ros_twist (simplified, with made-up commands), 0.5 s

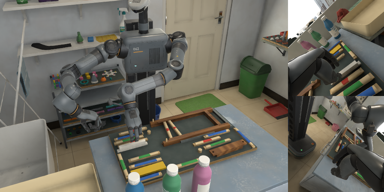R 543 -387 983, 0 -1 -100, -15 99 -1, 14, tips 16 32 123, 25 62 124, 6 62 124, -13 40 66. L 633 -200 969, -1 1 -100, -99 -11 1, 22, tips 17 -27 124, 25 -66 125, 6 -66 124, -13 -40 67. Base. Camera 1542 -330 1748, -84 18 -52, 22 97 -2

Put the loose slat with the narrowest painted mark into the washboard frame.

right_twist: {linear: {x: 0.000, y: 0.001, z: 0.000}, angular: {x: 0.00, y: 0.00, z: 0.00}}
right_gripper: {position: 0.014}
right_thumb: {thumb_x: 0.000, thumb_y: 0.000, thumb_z: 0.000}
right_index: {index_x: 0.000, index_y: 0.000, index_z: 0.000}
right_middle: {middle_x: 0.000, middle_y: 0.000, middle_z: 0.000}
right_ring: {ring_x: 0.000, ring_y: 0.000, ring_z: 0.000}
left_twist: {linear: {x: 0.003, y: -0.007, z: -0.010}, angular: {x: 0.00, y: -0.01, z: 0.04}}
left_gripper: {position: 0.022}
left_thumb: {thumb_x: 0.000, thumb_y: 0.000, thumb_z: 0.000}
left_index: {index_x: 0.000, index_y: 0.000, index_z: 0.000}
left_middle: {middle_x: 0.000, middle_y: 0.000, middle_z: 0.000}
left_ring: {ring_x: 0.000, ring_y: 0.000, ring_z: 0.000}
cmd_vel: {linear: {x: 0.000, y: 0.000}, angular: {z: 0.002}}
